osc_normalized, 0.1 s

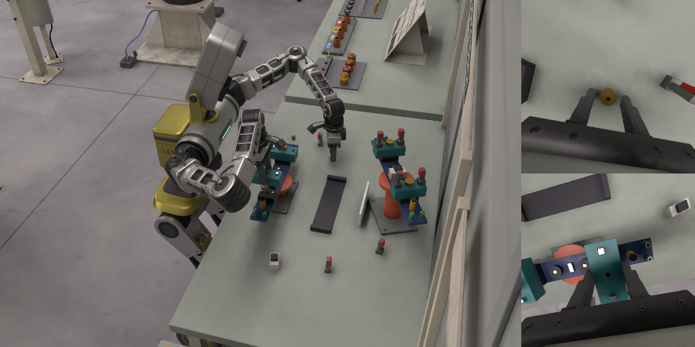R 283 -104 1035, 16 -1 -99, 0 -100 1, 44. L 431 250 872, 0 0 -100, -26 97 0, 42. Base. Camera 743 -1414 2206, -26 72 -64, 95 30 -5

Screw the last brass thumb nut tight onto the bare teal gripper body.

[-0.001, 0.000, -0.011, 0.000, 0.000, 0.000, 0.39, -0.001, 0.000, -0.014, 0.000, 0.000, 0.000, 0.24, 0.000, 0.000, 0.000]
